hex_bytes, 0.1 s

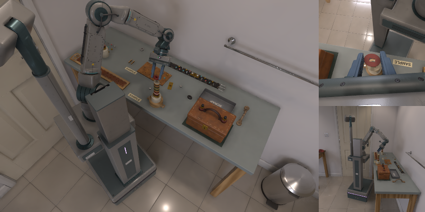R 10 855 787, -20 78 -59, -94 1 33, 34. Base. Camera 1118, 3 82 57, 100 -3 0

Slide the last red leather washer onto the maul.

7DF7FC7F1800800800C77800800800
